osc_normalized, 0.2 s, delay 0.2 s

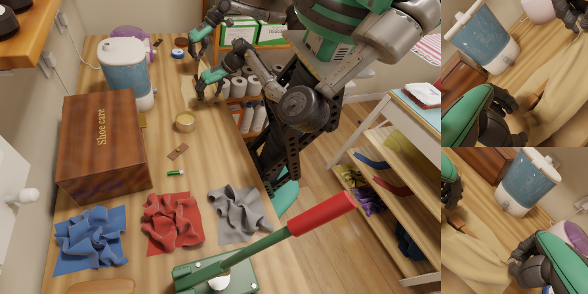R 332 -301 99, -1 0 -100, 97 23 -1, 0, tips 16 48 121, 20 57 126, 4 52 123, -12 50 122, -28 52 109. L 320 -102 59, 0 1 -100, -98 19 0, 40, tips 15 -19 124, 21 -74 126, 4 -74 126, -13 -75 122, -27 -77 109. Base. Camera 492 596 614, -21 -59 -78, -97 22 10

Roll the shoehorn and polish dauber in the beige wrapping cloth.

[-0.013, -0.008, 0.038, 0.000, 0.000, 0.000, 1.00, 0.000, 0.000, 0.000, 0.000, 0.000, 0.000, 0.000, 0.000, 0.000, 0.000, 0.000, 0.000, 0.000, 0.000, 0.000, -0.001, -0.001, 0.003, 0.000, 0.000, 0.000, 0.16, 0.000, 0.000, 0.000, 0.000, 0.000, 0.000, 0.000, 0.000, 0.000, 0.000, 0.000, 0.000, 0.000, 0.000, 0.000, 0.000, 0.000, 0.000]
